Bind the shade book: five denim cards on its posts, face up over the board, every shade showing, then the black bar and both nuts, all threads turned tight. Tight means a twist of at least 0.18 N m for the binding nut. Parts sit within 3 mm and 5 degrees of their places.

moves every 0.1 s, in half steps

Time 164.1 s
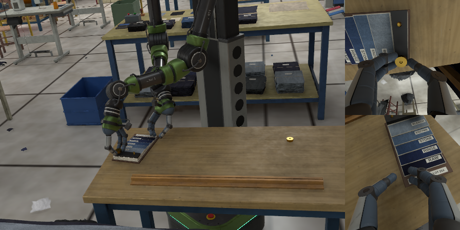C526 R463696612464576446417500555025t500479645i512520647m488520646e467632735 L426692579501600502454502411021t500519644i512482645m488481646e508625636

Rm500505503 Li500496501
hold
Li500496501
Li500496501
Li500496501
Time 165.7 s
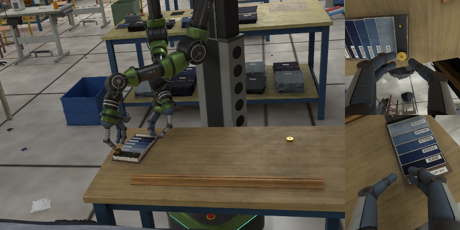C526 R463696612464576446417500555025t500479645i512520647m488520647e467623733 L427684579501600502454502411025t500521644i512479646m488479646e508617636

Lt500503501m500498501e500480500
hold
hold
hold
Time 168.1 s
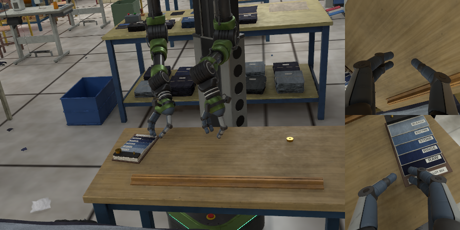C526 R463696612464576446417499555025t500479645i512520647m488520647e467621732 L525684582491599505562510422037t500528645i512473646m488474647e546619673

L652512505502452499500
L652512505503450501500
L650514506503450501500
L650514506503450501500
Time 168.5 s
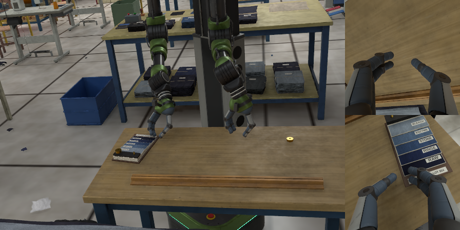C526 R463696612464576446417499555025t500479645i512520647m488520647e467621732 L548685582488599504580512442037t500528645i512473646m488474647e539618676

L652514505504450498500
L652516505504450498500
L651516503504448498500
L648518505504448500500
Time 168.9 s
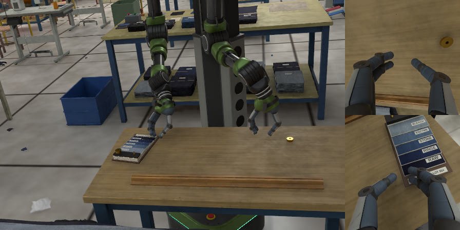C526 R463696612464576446417499555025t500479645i512520647m488520647e467621732 L571688583487599502593513466037t500528645i512473646m488474647e534620669

L640516504504450500500
L631516504503452501500
L608514502502460499500
L584510503502468499500
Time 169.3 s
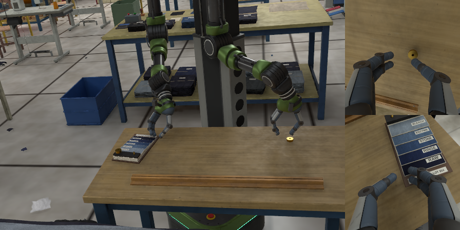C526 R463696612464576446417499555025t500479645i512520647m488521647e467621732 L591691583485599500598515490037t500528645i512473646m488474647e536621658

L552506501
L528502502501490497500
hold
Rm500503502
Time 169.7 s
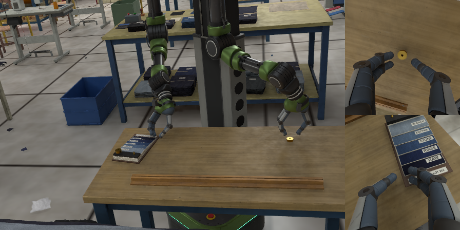C526 R463696612464576446417499555025t500479645i512520647m488521647e467621732 L596691583486599499599514497037t500528645i512473646m488473647e538621655

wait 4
L498500501
L496500502
hold
Rm500503502
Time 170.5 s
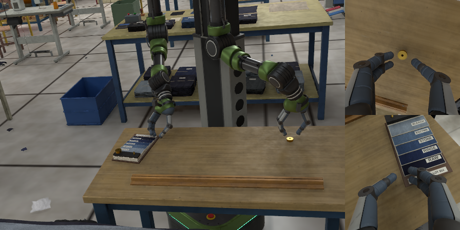C526 R463696612464576446417499555025t500479645i512520647m488520647e467621732 L596691583486599499599514497037t500528645i512473646m488473647e538621655

hold
L498500501
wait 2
L498504501502500495500
L496510500501500488500
L494518501501498484500
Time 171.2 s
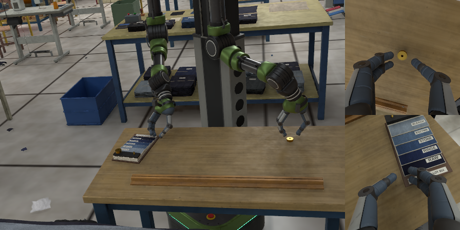C526 R463696612464576446417499555025t500479645i512520647m488520647e467621732 L595692583488599500599512497037t500528645i512473646m488474647e538621655

L492522502500498482500
L495524503
L496524502500500491500
L498524501
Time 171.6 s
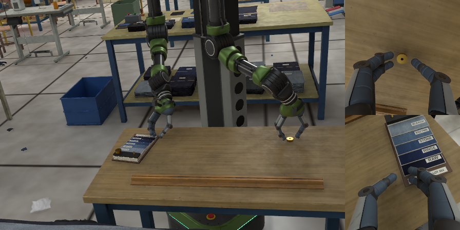C526 R463696612464576446417499555024t500479645i512520647m488520647e467621732 L595696584496600500600504498037t500528645i512473646m488473647e537621657

L500522500
L500516500
Rm500503501
hold
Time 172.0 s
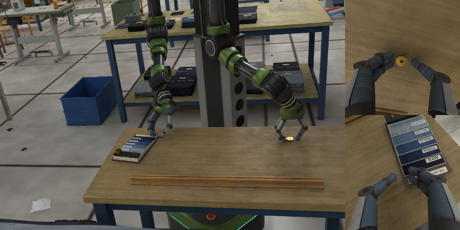C526 R463696612464576446417499555025t500479645i512520647m488520646e467621732 L595699584497600500600503498037t500527645i512473646m488473647e537621656

hold
Lt500497500i500503500m500504500
Rm500502502 Lt500489500i500511500m500512500
Lm500511500
Lt500499500i500501500m500502500
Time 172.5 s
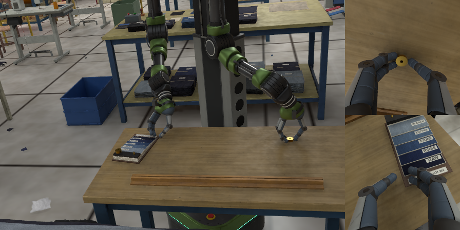C526 R463696612464576446417499555025t500479645i512520647m488520647e467621732 L595699584497600500600503498020t500519645i512482646m488482647e537621656

Lt500495498i500504499m500504498
Lt500492497i500506498m500507497
Lt500489497i500509498m500509498
Lm500508498
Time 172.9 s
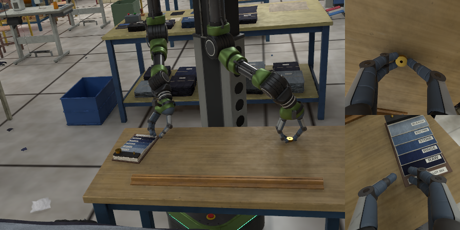C526 R463696612464576446417499555024t500479645i512520647m488520647e467621732 L595699584497600500600503498017t500517644i512484646m488483646e537621656

hold
Lt500494498i500504499
Lt500495499i500503499m500506498
hold
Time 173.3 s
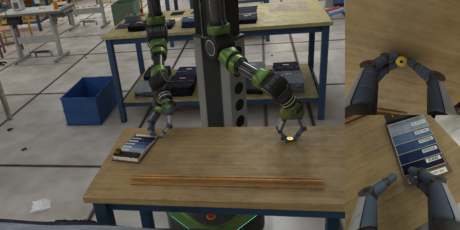C526 R463696612464576446417499555024t500479645i512520647m488520647e467621732 L595699584497600500600503498017t500517645i512484646m488483646e537621656

hold
L494488501501498502500
L485476501500494504500
L463472498500484509500
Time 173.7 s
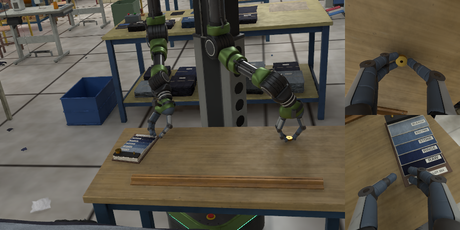C526 R463696612464576446417499555024t500479645i512520647m488520647e467621732 L594697584496600500600504499017t500518645i512484646m488483646e537621656

L439474499499474516500
L418478501499464521500
L403480502496460524500
L390482503496456524500
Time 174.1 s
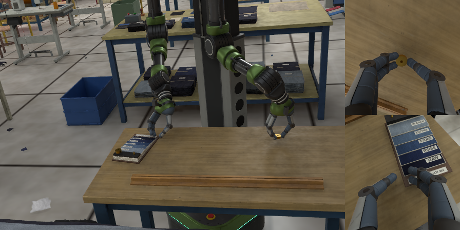C526 R463696612464576446417499555024t500479645i512520647m488520647e467621732 L583694583487599498598513514017t500518645i512484646m488483646e537621658

L382484505494454523500t500493497i500505499m500507498
L377484505493452521500t500492497m500508498
L372484508492452520500t500491496i500506498m500508497
L368484508493450517500t500491497i500507498m500509497
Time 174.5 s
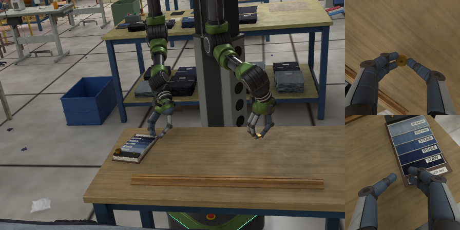C526 R463696612464576446417499555024t500479645i512520647m488520647e467621732 L562691584477597488588526540016t500517644i512484646m488483646e536620664

L363484508492450515500
L359484508493450513500m500510497
L354486508492450511500
L352486507495448507500
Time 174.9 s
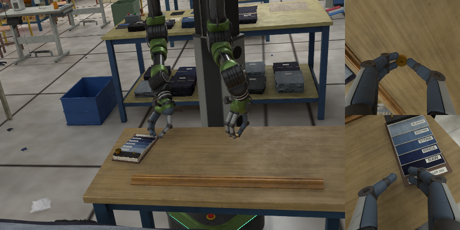C526 R463696612464576446417499555024t500479645i512520647m488520647e467621732 L540689584475594478572533561016t500517644i512484646m488484646e538619671

L350488508496448506500
L349488506497448504500
L348490504499448503500
L347490502501448502500
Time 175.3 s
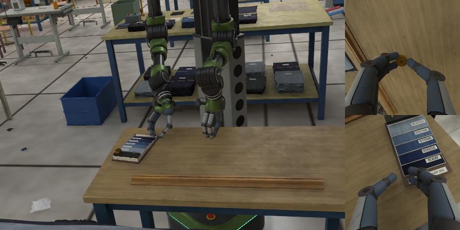C526 R463696612464576446417499555024t500479645i512520647m488520647e467621732 L516687585482594470552535578016t500517644i512484646m488484646e544619670

L346492500503448501500
Rm500503501 L345492499506448499500
L348494495509450500500
L349494492511450499500
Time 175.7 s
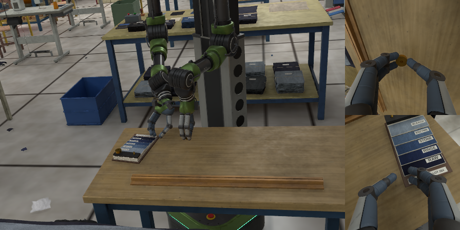C526 R463696612464576446417499555024t500479645i512520647m488520646e467621732 L496686584490595469532533589016t500517644i512484646m488484646e542621658

L353496488513450500500
L356496484517450498500
Rm500503502 L361496482521450501500
L366496477521452503500
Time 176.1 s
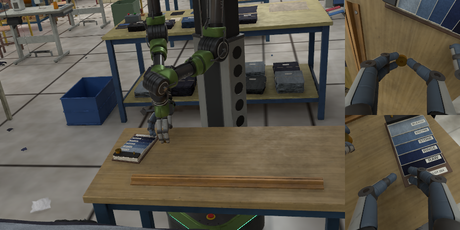C526 R463696612464576446417499555024t500479645i512520647m488520646e467621732 L474686582499597475507525597016t500517644i512484646m488484646e530620643

L371498475521452503500
L378498471522454505500
L389498470522458505500
L411498473521466505500
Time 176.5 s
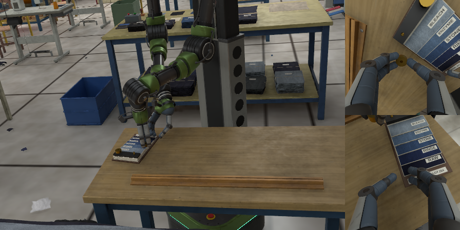C526 R463696612464576446417499555024t500479645i512520647m488520646e467621732 L453686578503599489479511597016t500517644i512484646m488484646e516615629

L436500478516474505500
Rm500503503 L460500486512484505500
L479500493506490504500
Lt500495499i500504499m500506498
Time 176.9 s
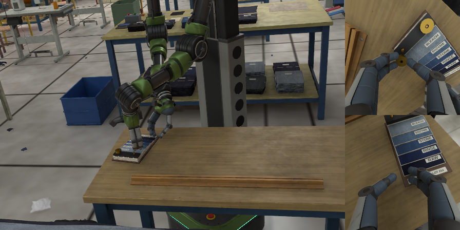C526 R463696612464576446417499555024t500479645i512520647m488520647e467621732 L446686575502600496470505595016t500517645i512484646m488484646e509610622

Rm500504502
L500498500
Lt500493498
hold
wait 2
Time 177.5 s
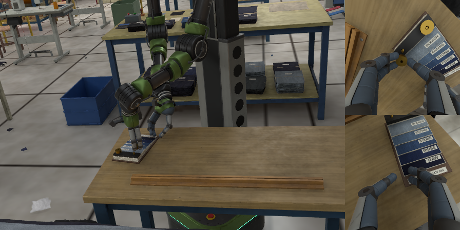C526 R463696612464576446417499555024t500479645i512520647m488520647e467621732 L446686575501600496469505595017t500517645i512484646m488484646e508610622

Rm500504502
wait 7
Rm500505502
hold
hold
L493502499
L485506496503500501500
L479508495
L482510495
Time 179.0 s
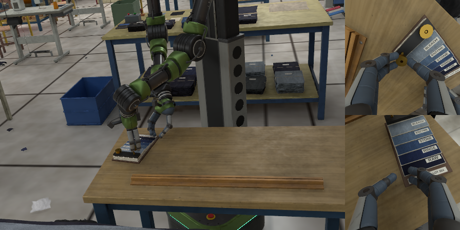C526 R463696612464576446417499555024t500479645i512520647m488520647e467621732 L444687575501600497469503595017t500517645i512484646m488484646e507609620

L489508496501500502500
hold
hold
L501498502
L501498502
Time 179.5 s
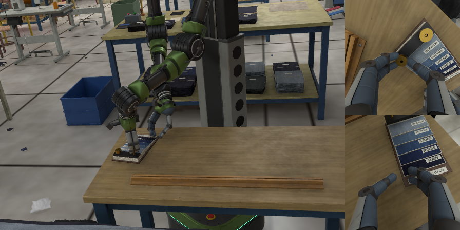C526 R463696612464576446417499555024t500479645i512520647m488520647e467621732 L443688574500600497469503595017t500517645i512484646m488484646e505608619

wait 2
L501504502
L501506502
L500510500
L500510500
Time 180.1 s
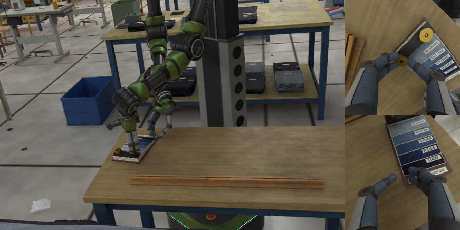C526 R463696612464576446417499555024t500479645i512520647m488520647e467621732 L443689574500600497469503595017t500517645i512484646m488484646e505608619

L500510500
L501510502
L501508502
hold
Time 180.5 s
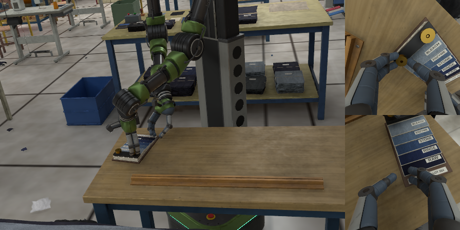C526 R463696612464576446417499555024t500479645i512520647m488520647e467621732 L443691574500600497469503595017t500517645i512484646m488484646e505607618

hold
Lt500492497i500505498m500507498
Lt500491497m500508498
Lt500490496i500506497m500509497
L501502502500508500500i500506498
L501502502500546500500
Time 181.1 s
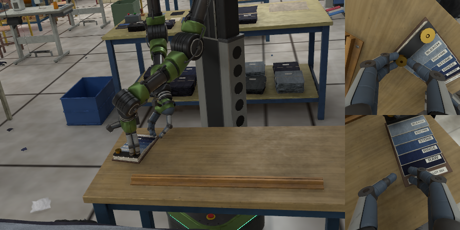C526 R463696612464576446417499555024t500479645i512520647m488520647e467621732 L443691574500600497471503596016t500517645i512484646m488484646e504607618

L503502501500590500500t500491497
L503500501502624499500
L504500500501642497500
L503500501501650497500
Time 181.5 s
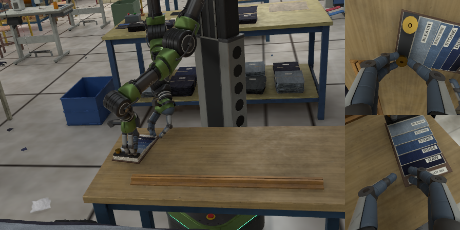C526 R463696612464576446417500555024t500479645i512520647m488520647e467621732 L443691574498600496523504597016t500517645i512485646m488484646e497602614

L504500500501652497500
L503500501501652497500
L502500499501652497500
L502500499500652496500
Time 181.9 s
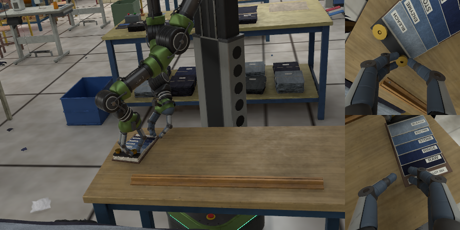C526 R463696612464576446417500555024t500479645i512520647m488520647e467621732 L443691574496600498591504542016t500518645i512485646m488484646e491599615

L502500499500652496500
L501500497498652496500
L501500497499652498500
L499500498499652498500
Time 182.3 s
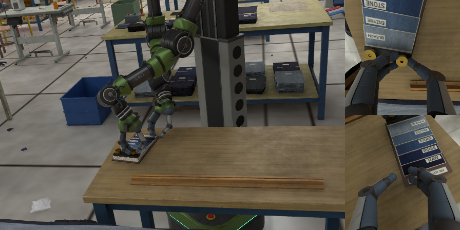C526 R463696612464576446417500555024t500479645i512520647m488520647e467621732 L443691574496600502593504463016t500517645i512485646m488484646e495605624

L499500498499652498500
L499500498496654497500
L499500498497654499500
L498500501497654499500
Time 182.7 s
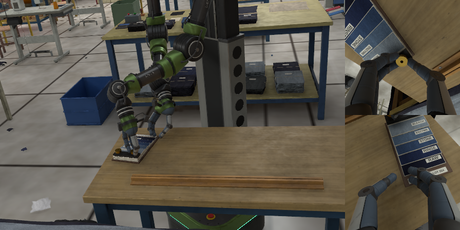C526 R463696612464576446417499555024t500479645i512520647m488520647e467621732 L443691573499600504537504407016t500517645i512485646m488484646e506612632

L498502501497652499500
L498502501496648502500
L498502501496642502500
L498500501496608502500
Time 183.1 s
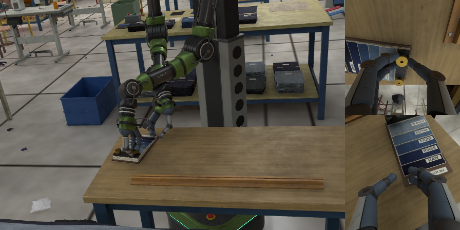C526 R463696612464576446417499555025t500479645i512520647m488520647e467621732 L442691573502600504461504408016t500517645i512485646m488484646e516617637

L499500498496566502500
hold
L500500500
hold
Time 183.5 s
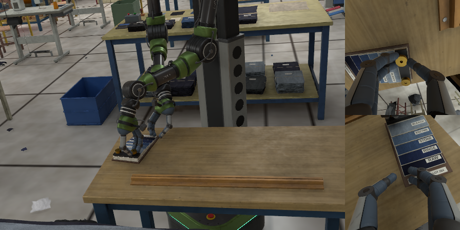C526 R463696612464576446417500555024t500479645i512520647m488520647e467621732 L442691573502600502444502418016t500517645i512484646m488484646e518618638

hold
Lt500492497i500505498m500507498
Lt500497499i500502499m500503499
L501502502500498500500t500501500i500499500m500499500
L501500502500490500500t500502500i500498500m500498500
L503500501500456500500t500503500i500497500m500497500
